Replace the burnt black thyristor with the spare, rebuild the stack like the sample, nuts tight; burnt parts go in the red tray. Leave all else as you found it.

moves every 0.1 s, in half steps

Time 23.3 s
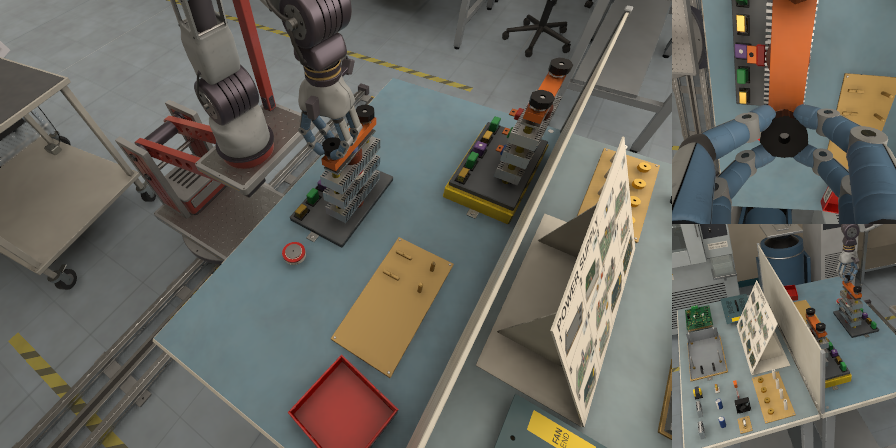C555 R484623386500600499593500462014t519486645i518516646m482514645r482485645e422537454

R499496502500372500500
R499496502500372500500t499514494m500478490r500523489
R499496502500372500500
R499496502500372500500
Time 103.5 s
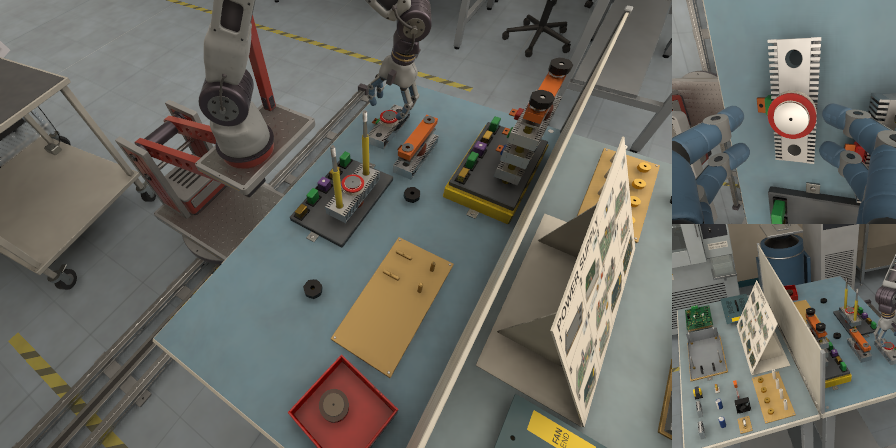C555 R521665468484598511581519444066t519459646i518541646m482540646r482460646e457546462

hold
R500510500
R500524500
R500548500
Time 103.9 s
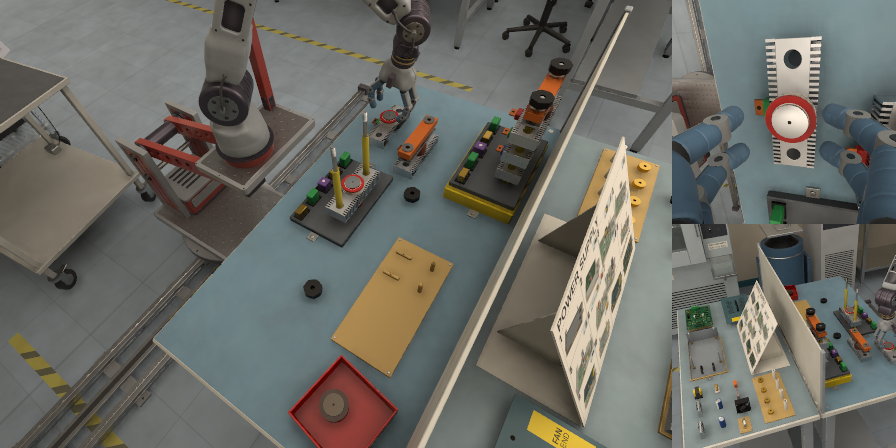C555 R521668468484598511581519444066t519459646i518541646m482540646r482460646e458546462

R500562500
R501564498
R500556500t500502500i500498500m500498500r500502500
R500540500t500503500i500496500m500495500r500505500
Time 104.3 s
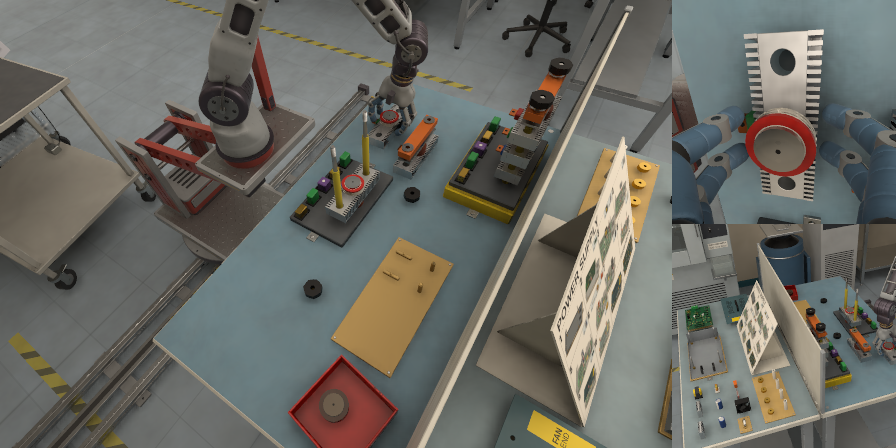C555 R521681468484598511581520444065t519460646i518540646m482540646r482460646e466550462

R500522500t500512499i500482498m500482498r500518498
R500508500t500502500i500498500m500499500r500501500
Rm500502501r500498501
Rt500506500i500491499m500491500r500509500
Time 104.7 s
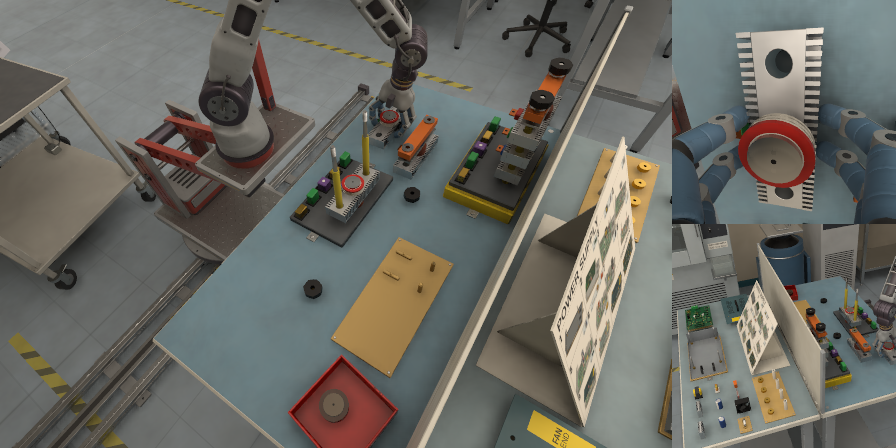C555 R521682467484598511581519444057t519464646i518536646m482537646r482464646e467551462

Rt500523494i500467490m500468491r500532491
R500502500t499536487i500450477m500450477r500549478
Rt499539483i500445471m500446471r500554471
Ri500447472m500447472r500553472
Rt500538484i500447473m500448473
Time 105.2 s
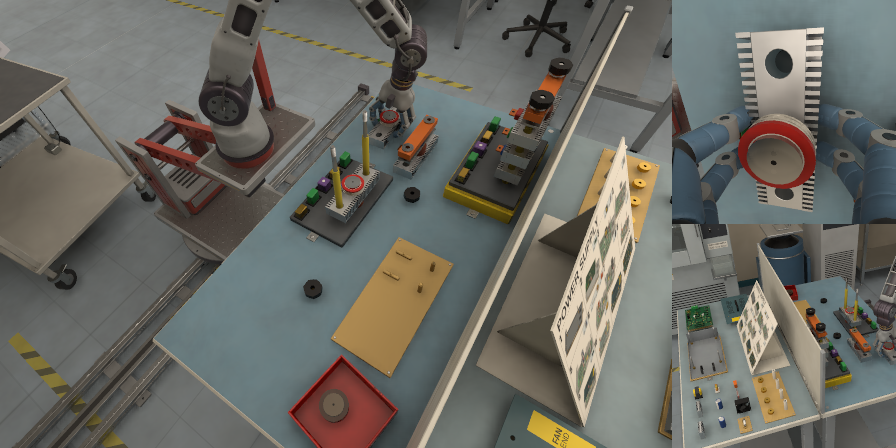C555 R521683467484598511581519444050t519467646i518533646m482533646r482467646e467551462

Ri500448473r500551473
Rt500537485i500448474m500448474r500551474
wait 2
R500498500
R500494500t499536486i500449475m500449475r500550475
R500484500
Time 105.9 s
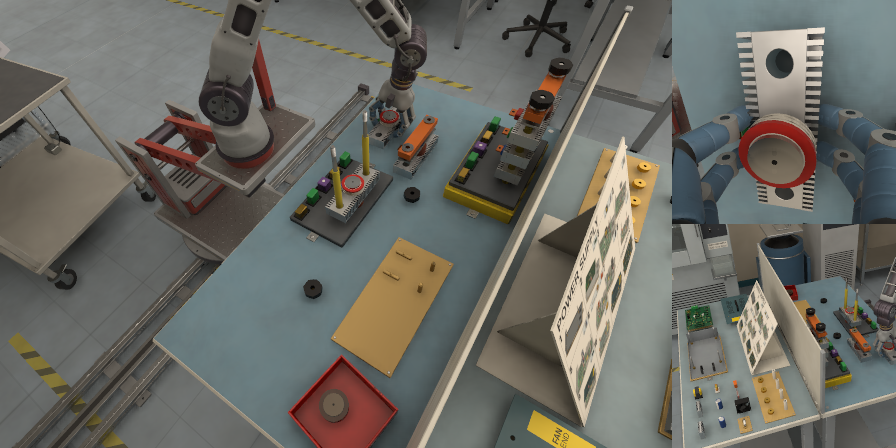C555 R521682468484598511581519444050t519467646i518533646m482534646r482467646e467551462

R500470500
R500444500
R501418498
R499394493
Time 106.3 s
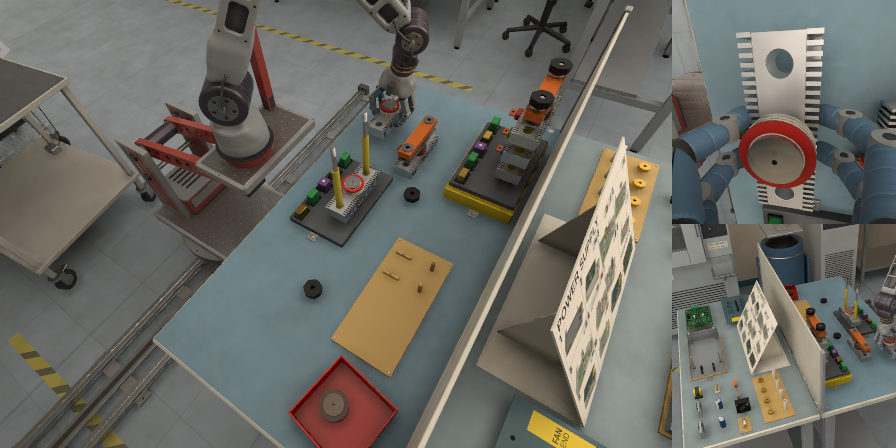C555 R521670467484598511581519444050t519467646i518533646m482534646r482467646e461548462

R496384488
R493378480
R489380470
R485384457
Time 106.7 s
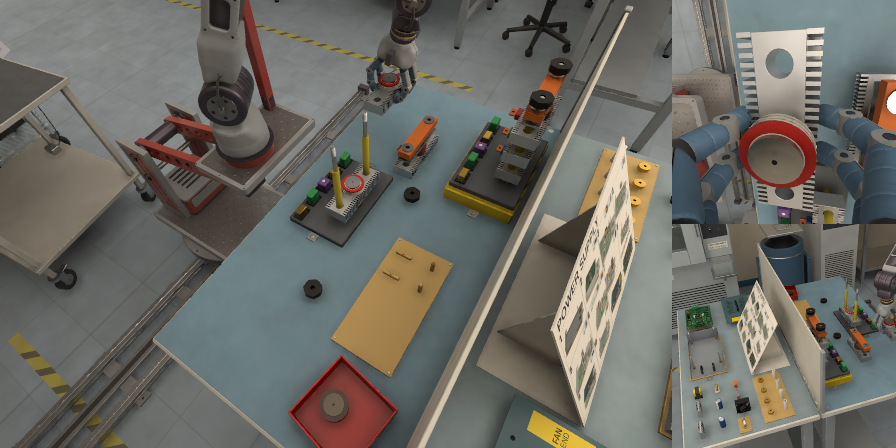C555 R519647462484598511581519444050t519467646i518533646m482534646r482467646e447542461

R480390449
R475398438
R471406428
R468418418
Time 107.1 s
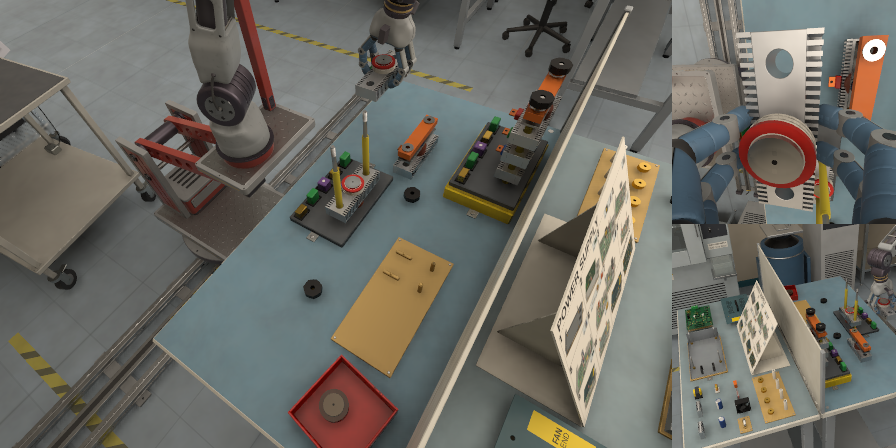C555 R513627449484598511581519444050t519467646i518533646m482534646r482467646e435539459

R465426410
R463440403
R461448398
R459460393
